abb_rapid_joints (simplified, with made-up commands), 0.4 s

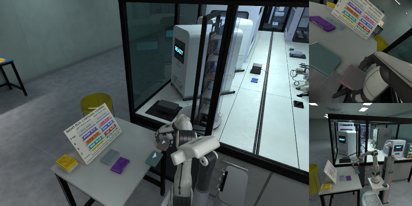R joints 67 6 113 28 62 -109, 373 -396 27, 1 1 -100, 100 0 1, 84, tips 22 14 177, 34 119 178, 9 120 178, -14 60 83, -31 57 76. Torso joints 368. Base. Camera -116 588 1094, 43 -73 -53, -87 -50 -1
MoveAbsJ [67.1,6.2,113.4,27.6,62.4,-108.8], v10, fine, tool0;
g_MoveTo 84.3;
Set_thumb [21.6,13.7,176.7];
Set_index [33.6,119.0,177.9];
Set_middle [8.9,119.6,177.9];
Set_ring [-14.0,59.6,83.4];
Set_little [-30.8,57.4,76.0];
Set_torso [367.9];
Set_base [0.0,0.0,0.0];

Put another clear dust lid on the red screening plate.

MoveAbsJ [66.8,6.1,113.4,27.5,62.3,-108.4], v10, fine, tool0;
g_MoveTo 83.6;
Set_thumb [22.1,13.2,176.7];
Set_ring [-14.1,59.8,83.1];
Set_little [-29.8,57.6,76.7];
Set_base [0.0,0.2,0.0];
